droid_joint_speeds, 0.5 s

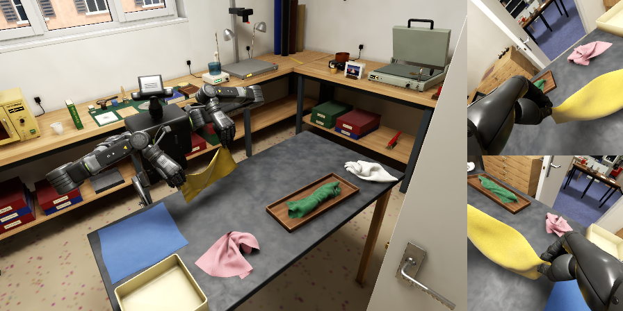R joints 115 49 -77 121 83 -76 74, 462 -94 160, -5 31 -95, 99 13 0, 0, tips 16 40 125, 21 51 126, 3 48 126, -13 47 122, -27 48 109. L joints 127 40 -74 118 81 -100 75, 453 123 234, 11 0 -99, -99 0 -11, 0, tips 15 -43 124, 21 -54 127, 5 -42 123, -13 -47 122, -28 -48 109. Torso joints 179. Base. Camera 1318 -406 823, -70 46 -54, 59 80 -8

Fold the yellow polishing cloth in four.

[0.24, -0.24, -0.15, 0.04, -0.05, -0.44, 0.23, 1.00, 0.000, 0.000, 0.000, 0.000, 0.000, 0.000, 0.000, 0.000, 0.000, 0.000, 0.000, 0.000, 0.000, 0.000, 0.000, -0.16, 0.08, -0.08, 0.15, 0.00, 0.06, 0.08, 1.00, 0.000, 0.000, 0.000, 0.000, 0.000, 0.000, 0.000, 0.000, 0.000, 0.000, 0.000, 0.000, 0.000, 0.000, 0.000, 0.000, 0.000, 0.000, 0.000]
